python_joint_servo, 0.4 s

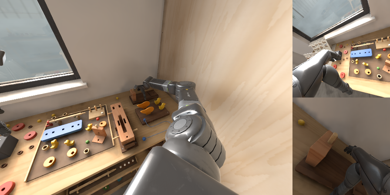R joints 44 72 -55 62 67 -39 26, 482 -660 41, 1 0 -100, 86 -50 1, 96, tips 15 -29 114, 21 122 114, 4 123 115, -13 123 111, -29 119 90. L joints 96 15 -61 98 60 -111 69, 475 13 393, 0 0 -100, -100 0 0, 96, tips 15 12 123, 21 -106 124, 4 -106 125, -13 -107 122, -28 -104 102. Torso joints 322. Base. Head -56 39. Camera 50 -74 624, 42 -64 -65, -83 -56 2
right.servo_j([0.764, 1.253, -0.965, 1.074, 1.168, -0.676, 0.457])
right.gripper.move(0.096)
right.move_thumb(0.015, -0.029, 0.114)
right.move_index(0.021, 0.122, 0.114)
right.move_middle(0.004, 0.123, 0.115)
right.move_ring(-0.013, 0.123, 0.111)
right.move_little(-0.029, 0.119, 0.090)
left.servo_j([1.678, 0.269, -1.070, 1.716, 1.051, -1.930, 1.212])
left.gripper.move(0.096)
left.move_thumb(0.015, 0.012, 0.123)
left.move_index(0.021, -0.106, 0.124)
left.move_middle(0.004, -0.106, 0.125)
left.move_ring(-0.013, -0.107, 0.122)
left.move_little(-0.028, -0.104, 0.102)
torso.move(0.322)
base.move(0.000, 0.000, 0.000)
head.move(-0.981, 0.688)

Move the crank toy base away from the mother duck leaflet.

right.servo_j([0.753, 1.219, -0.966, 1.024, 1.184, -0.655, 0.427])
right.move_thumb(0.015, -0.029, 0.113)
right.move_index(0.021, 0.122, 0.113)
right.move_ring(-0.013, 0.122, 0.111)
right.move_little(-0.028, 0.119, 0.091)
head.move(-0.978, 0.687)
